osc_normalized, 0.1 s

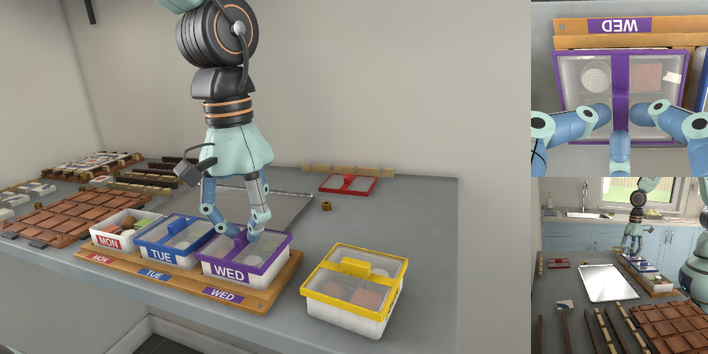R 329 -51 925, 1 -1 -100, 28 96 -1, 17, tips 0 -16 145, 15 9 145, -14 8 145. Base. Camera 63 -368 1146, 66 67 -34, 68 -73 -11

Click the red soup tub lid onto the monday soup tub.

[0.006, 0.001, 0.008, 0.000, 0.000, 0.000, 0.66, 0.000, 0.000, 0.000, 0.008, 0.000, 0.001, -0.008, 0.001, 0.001, 0.000, 0.000, 0.000]
